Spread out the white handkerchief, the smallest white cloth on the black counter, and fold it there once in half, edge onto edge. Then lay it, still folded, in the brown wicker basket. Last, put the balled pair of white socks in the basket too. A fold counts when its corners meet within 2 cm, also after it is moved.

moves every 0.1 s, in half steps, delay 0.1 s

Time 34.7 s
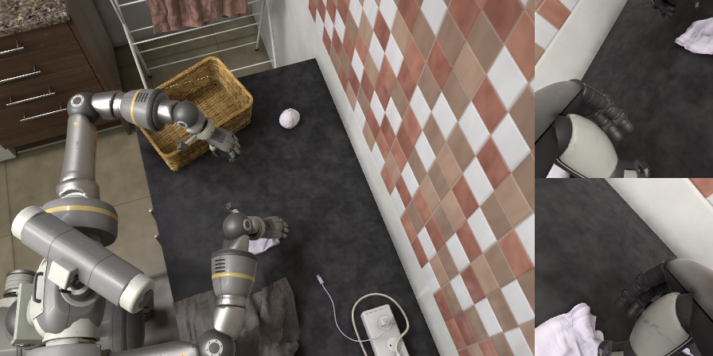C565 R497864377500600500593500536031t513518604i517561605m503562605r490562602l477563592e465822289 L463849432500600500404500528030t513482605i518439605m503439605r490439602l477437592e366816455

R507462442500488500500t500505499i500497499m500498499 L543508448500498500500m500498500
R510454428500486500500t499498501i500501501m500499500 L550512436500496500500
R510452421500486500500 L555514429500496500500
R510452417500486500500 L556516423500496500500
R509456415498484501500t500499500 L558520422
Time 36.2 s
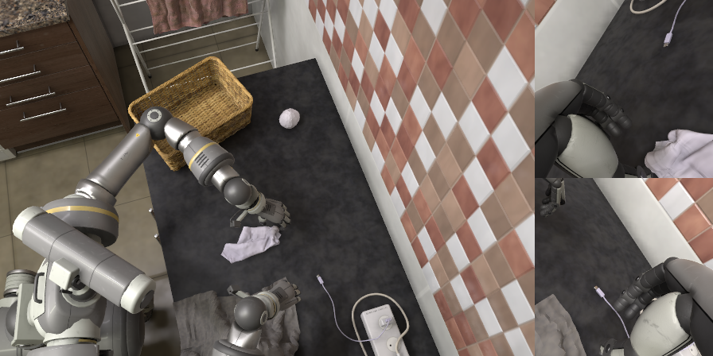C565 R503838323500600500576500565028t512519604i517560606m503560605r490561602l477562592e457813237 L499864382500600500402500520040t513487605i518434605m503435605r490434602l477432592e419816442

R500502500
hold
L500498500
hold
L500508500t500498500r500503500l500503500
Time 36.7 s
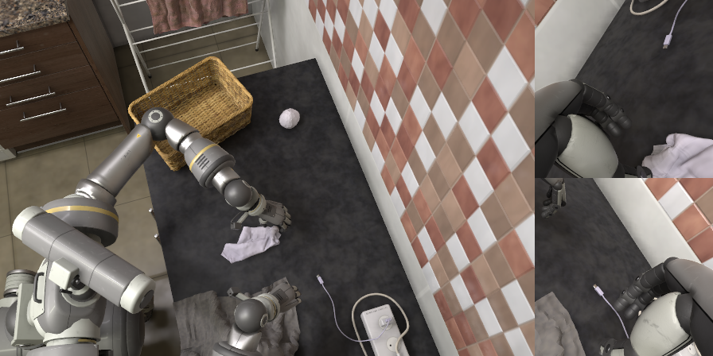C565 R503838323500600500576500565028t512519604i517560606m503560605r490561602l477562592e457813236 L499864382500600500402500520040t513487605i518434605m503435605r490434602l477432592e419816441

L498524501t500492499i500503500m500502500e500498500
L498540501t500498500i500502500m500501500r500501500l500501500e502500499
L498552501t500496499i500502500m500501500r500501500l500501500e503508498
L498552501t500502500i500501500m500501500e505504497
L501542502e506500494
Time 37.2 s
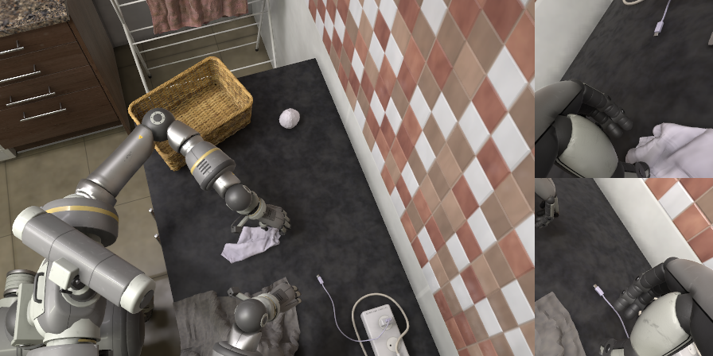C565 R503838323500600500576500565028t512519604i517560606m503560605r490561602l477562592e457813236 L499874382500600500402500520033t513482604i518436605m503436605r490436602l477435592e420816441

L501524502
hold
hold
hold
L499500498
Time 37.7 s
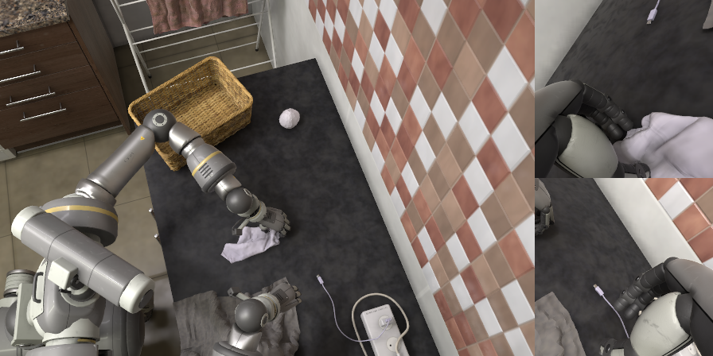C565 R503838323500600500576500565028t512519604i517560606m503560605r490561602l477562592e457813236 L499878382500600500402500520034t513484604i518437605m503437605r490437602l477435592e420817440

Lt500497500i500504500m500503500r500504500l500504500
Lt500495500i500505500m500505500r500505500l500505500
Li500505500r500505500l500505500
Lt500496500i500505500m500505500r500505500l500505500
Lt500496500i500505500m500505500r500505500l500505500
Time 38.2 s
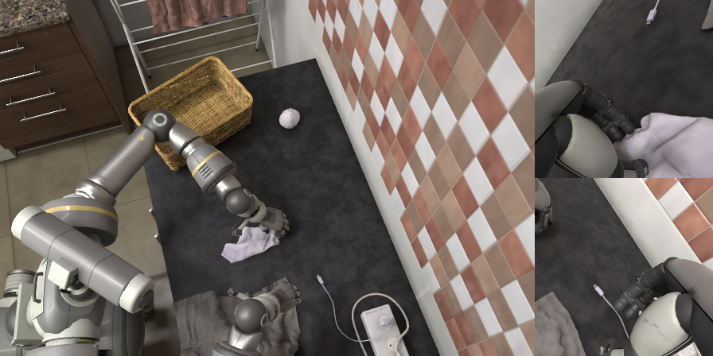C565 R503838323500600500576500565028t512519604i517560606m503560605r490561602l477562592e457813236 L499878382500600500402500520025t513479604i518442605m503441605r490442602l477440592e420817440

Lt500496500i500505500m500505500r500505500l500505500
Lt500496500i500506500m500505500r500505500l500505500
Lt500496500i500506500m500505500r500505500l500505500
Lt500496500i500506500m500505500r500505500l500505500
Lt500495500i500506500m500505500r500505500l500505500
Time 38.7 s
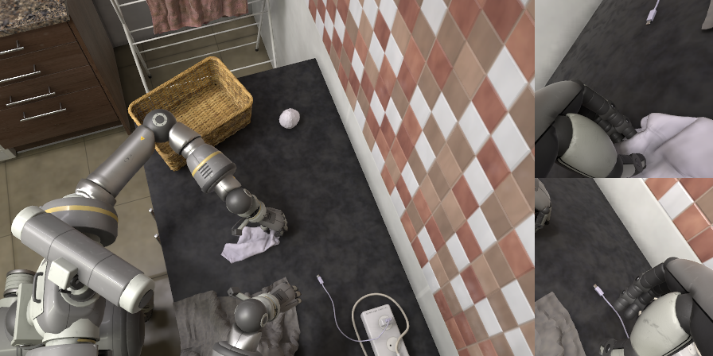C565 R503838323500600500576500565028t512519604i517560606m503560605r490561602l477562592e457813236 L499878382500600500402500520012t513474605i518450606m503449605r490450602l477448592e420817440

Lt500495500i500506500m500505500r500505500l500505500
Lt500495500i500506499m500505500r500505500l500505500
Lt499495500i500507499m500505500r500506500l500505500
Lt500495500i500506498m500505500r500506500l500505500
Lt500493500m500505500r500505500l500505500
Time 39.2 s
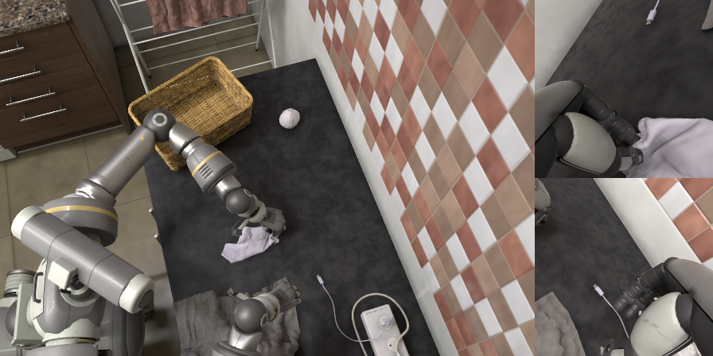C565 R503838323500600500576500565028t512519604i517560606m503560605r490561602l477562592e457813236 L499878382500600500402500520000t512469605i518457606m503456605r489458603l477456592e420817440

Li500502499m500505499
Lt502488496i499506498m500503499
Lt503480492i498509496m500505497
Lt504475490i498512495m501506497
Lt504475490
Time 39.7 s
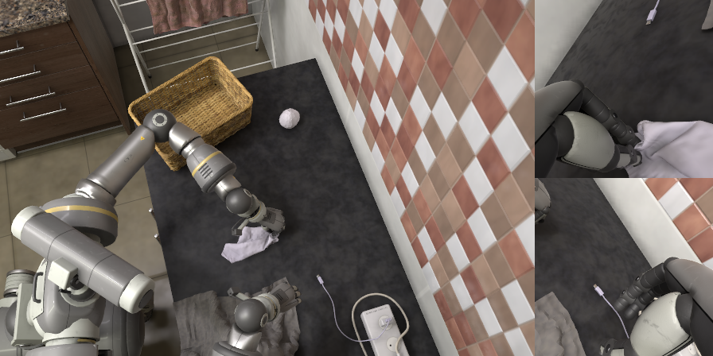C565 R503838323500600500576500565028t512519604i517560606m503560605r490561602l477562592e457813236 L499878382500600500402500520000t510469606i517459605m503460605r489462603l477460592e420817440

hold
hold
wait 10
L500492500
L500478500
L499464498
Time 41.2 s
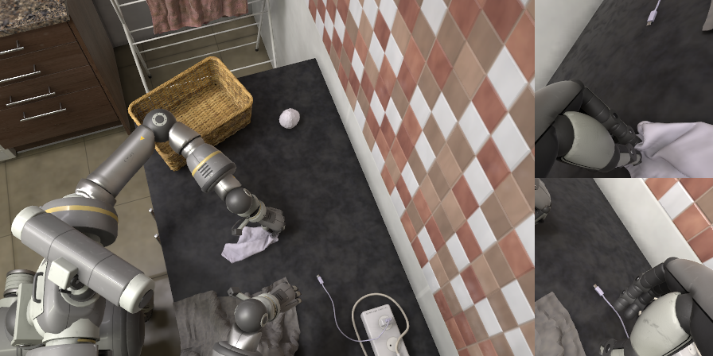C565 R503838323500600500576500565028t512519604i517560606m503560605r490561602l477562592e457813236 L499877382500600500402500520000t511468606i518459605m504459606r489462603l477460592e420816440

L495454496
L492454495
L491462496
L493476497
L496490498
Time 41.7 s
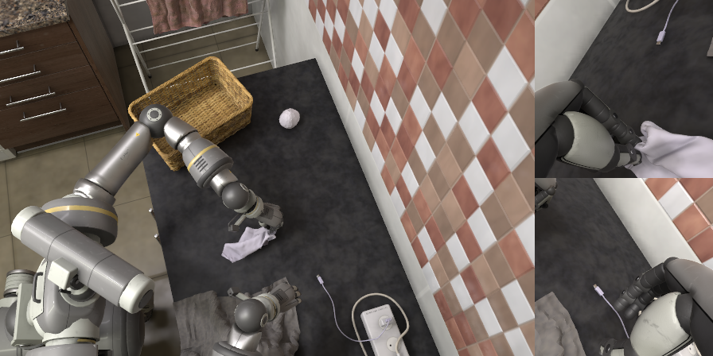C565 R503838323500600500576500565028t512519604i517560606m503560605r490561602l477562592e457813236 L497866381500600500402500520000t511468606i518459605m504459606r489462603l477460592e419811441

hold
hold
hold
L495488496500496500500
L490476492500490500500
L482460483500482500500e503490498
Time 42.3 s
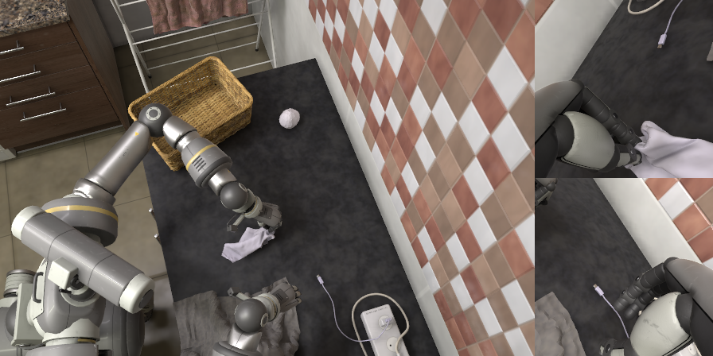C565 R503838323500600500576500565028t512519604i517560606m503560605r490561602l477562592e457813236 L496864380500600500402500517000t511468606i518459605m504459606r489462603l477460592e419810441

L476448477500476500500
L472440473501472502500
L469432472501468502500
L467432469500468500500
L465434470500468500500e520464476
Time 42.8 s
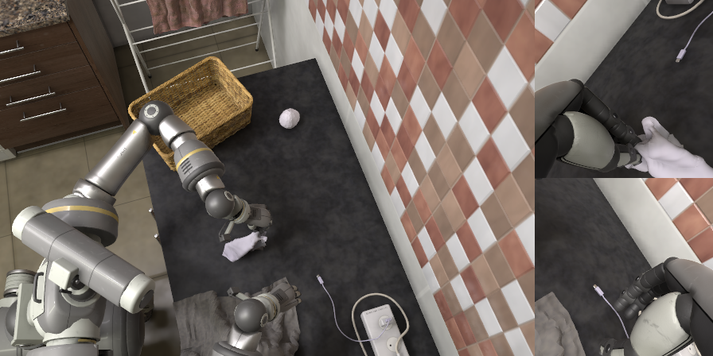C565 R503838323500600500576500565028t512519604i517560606m503560605r490561602l477562592e457813236 L489849374500600500400500492000t511468606i518459605m504459606r489462603l477460592e421804439

L462436469500468500500
L463438471500468500500
L467444473501470502500
L471452476501474502500
L478466483500480500500
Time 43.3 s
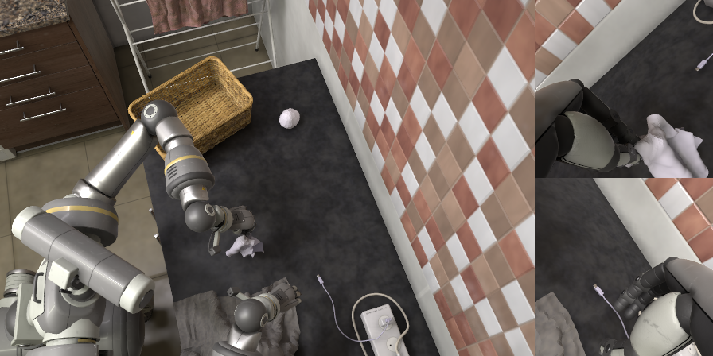C565 R503838323500600500576500565028t512519604i517560606m503560605r490561602l477562592e457813236 L480832366500600500407500464000t511468606i518459605m504460606r489462603l477460592e426793432

L487476489500488500500e509488485
L492488495500494500500
hold
hold
hold
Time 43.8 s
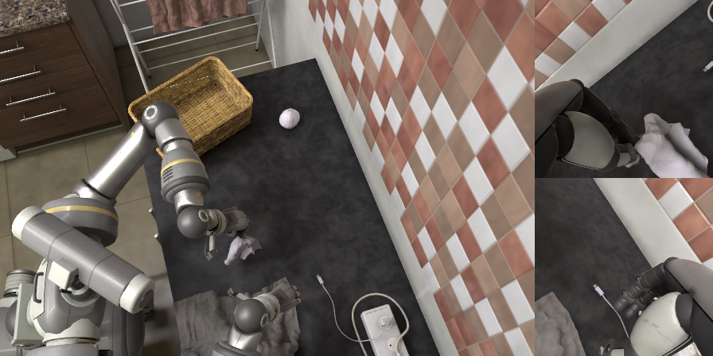C565 R503838323500600500576500565028t512519604i517560606m503560605r490561602l477562592e457813236 L477828364500600500410500456000t511468606i518459605m504460606r489462603l477460592e428789429

hold
hold
hold
hold
hold
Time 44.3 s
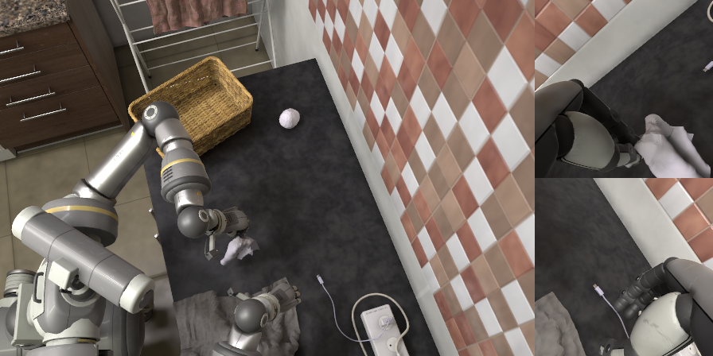C565 R503838323500600500576500565028t512519604i517560606m503560605r490561602l477562592e457813236 L477828364500600500410500457000t511468606i518459605m504460606r489462603l477460592e428789429

hold
hold
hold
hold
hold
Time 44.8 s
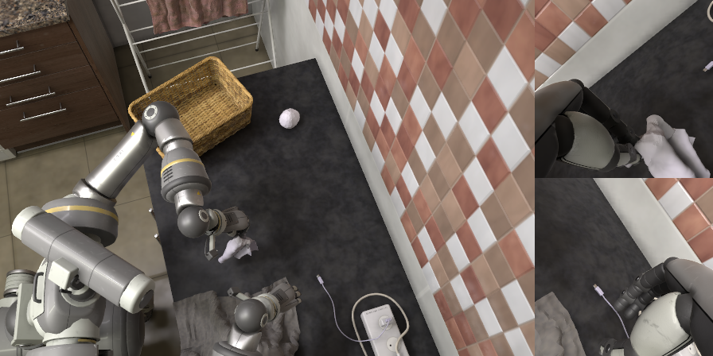C565 R503838323500600500576500565028t512519604i517560606m503560605r490561602l477562592e457813236 L477828364500600500410500457000t511468606i518459605m504460606r489462603l477460592e428789429

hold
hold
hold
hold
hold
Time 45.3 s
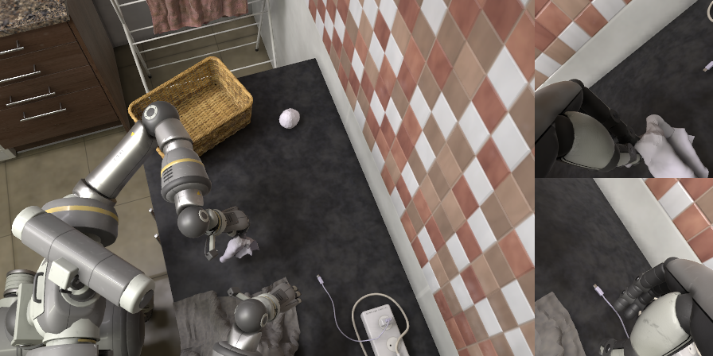C565 R503838323500600500576500565028t512519604i517560606m503560605r490561602l477562592e457813236 L477828364500600500410500457000t511468606i518459605m504460606r489462603l477460592e428789429

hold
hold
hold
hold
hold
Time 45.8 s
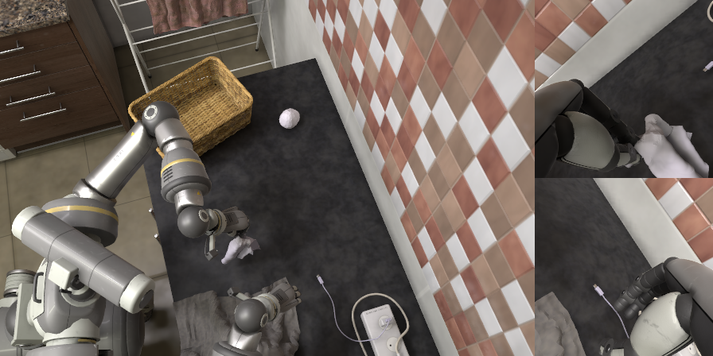C565 R503838323500600500576500565028t512519604i517560606m503560605r490561602l477562592e457813236 L477828364500600500410500457000t511468606i518459605m504460606r489462603l477460592e428789429

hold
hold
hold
L499500503502502503500
L500500507504504510500
